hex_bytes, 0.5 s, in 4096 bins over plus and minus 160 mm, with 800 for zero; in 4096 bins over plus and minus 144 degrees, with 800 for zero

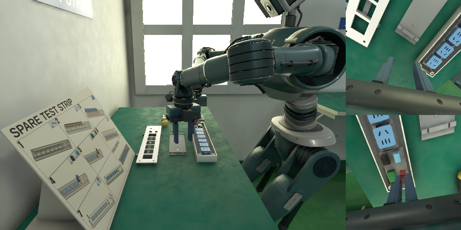R 105 350 1054, 1 100 0, -100 1 0, 8. L 35 315 736, 1 100 0, 94 -1 35, 43. Base. Camera 402, 0 30 96, 100 0 0

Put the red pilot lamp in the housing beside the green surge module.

80080085C800800800FFF8008008008008008009CE800800800
